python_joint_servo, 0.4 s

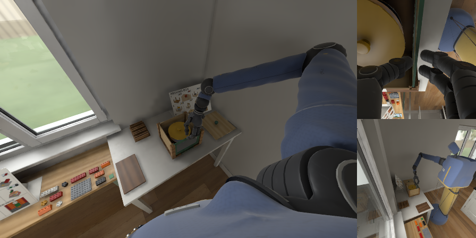R joints 98 63 -121 121 -55 7 -43, 560 -300 210, -11 34 -94, -99 -15 6, 11, tips 0 -18 177, 15 16 178, -15 15 178. Torso joints 918. Base. Head -23 47. Camera 130 -40 913, 62 -27 -74, -40 -92 0
arm.servo_j([1.706, 1.105, -2.120, 2.115, -0.955, 0.118, -0.754])
arm.gripper.move(0.011)
arm.move_thumb(0.000, -0.018, 0.177)
arm.move_index(0.015, 0.016, 0.178)
arm.move_middle(-0.015, 0.015, 0.178)
torso.move(0.918)
base.move(0.000, 0.000, 0.000)
head.move(-0.406, 0.822)

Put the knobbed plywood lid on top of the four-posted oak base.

arm.servo_j([1.765, 1.269, -2.087, 2.114, -0.975, 0.121, -0.566])
arm.gripper.move(0.048)
arm.move_thumb(0.000, -0.036, 0.177)
arm.move_index(0.015, 0.034, 0.178)
arm.move_middle(-0.015, 0.034, 0.178)
torso.move(0.917)
head.move(-0.403, 0.820)
